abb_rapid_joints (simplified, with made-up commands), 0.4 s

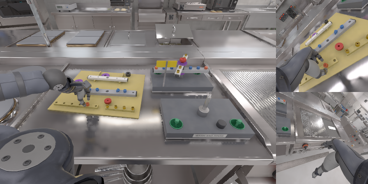R joints 126 69 -81 108 -88 98 -140, 457 -329 349, 0 0 -100, 100 0 0, 96, tips 15 -12 123, 21 106 124, 4 106 125, -13 107 122, -28 104 102. L joints 73 124 -88 126 62 -47 50, 306 562 48, 0 0 -100, -84 -54 0, 16, tips 15 -25 124, 15 -68 126, 7 -43 74, -10 -40 66, -21 -39 59. Torso joints 677. Base. Head 41 39. Camera 113 56 499, 58 51 -64, 66 -75 0
T_ROB_R: MoveAbsJ [126.0,68.7,-81.1,108.4,-87.8,97.7,-140.1], v10, fine, tool0;
T_ROB_R: g_MoveTo 96.0;
T_ROB_R: Set_thumb [14.9,-12.0,123.1];
T_ROB_R: Set_index [21.1,105.6,124.2];
T_ROB_R: Set_middle [3.9,106.3,125.3];
T_ROB_R: Set_ring [-12.6,106.7,121.6];
T_ROB_R: Set_little [-28.1,104.3,102.2];
T_ROB_L: MoveAbsJ [72.9,123.6,-88.2,126.0,61.5,-46.6,50.2], v10, fine, tool0;
T_ROB_L: g_MoveTo 15.8;
T_ROB_L: Set_thumb [14.9,-24.8,124.4];
T_ROB_L: Set_index [14.9,-68.2,125.9];
T_ROB_L: Set_middle [6.5,-43.1,74.0];
T_ROB_L: Set_ring [-10.3,-40.3,65.8];
T_ROB_L: Set_little [-21.1,-39.4,59.3];
Set_torso [677.1];
Set_base [0.0,0.0,0.0];
Set_head [41.4,39.5];

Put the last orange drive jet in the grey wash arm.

T_ROB_R: MoveAbsJ [126.1,68.5,-81.1,108.1,-87.7,97.8,-140.2], v10, fine, tool0;
T_ROB_L: MoveAbsJ [72.7,122.9,-90.4,125.7,58.9,-45.1,52.2], v40, fine, tool0;
T_ROB_L: g_MoveTo 3.9;
T_ROB_L: Set_thumb [14.9,-31.9,124.4];
T_ROB_L: Set_index [16.1,-56.9,125.9];
T_ROB_L: Set_middle [6.5,-43.3,74.0];
T_ROB_L: Set_ring [-10.3,-40.2,65.2];
T_ROB_L: Set_little [-20.8,-39.4,59.3];
